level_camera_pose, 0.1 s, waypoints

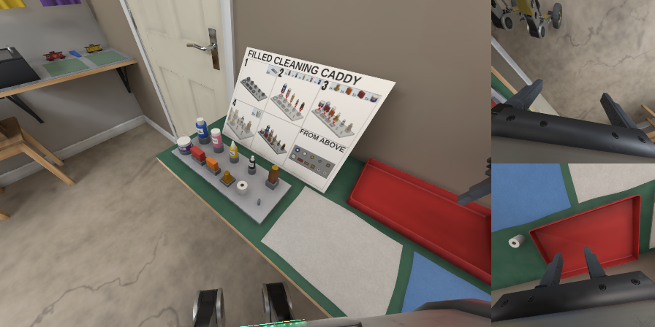R 446 286 149, 3 100 4, -71 -1 71, 40. L -437 208 117, 0 100 0, -100 0 -9, 110. Base. Head -5 48. Camera 414, 0 74 67, 100 0 0
R611572287503600504429499571040 L391552279500600500400500491110 B500500500 E500500

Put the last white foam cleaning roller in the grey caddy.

R624577272502600501452500588040 E497500
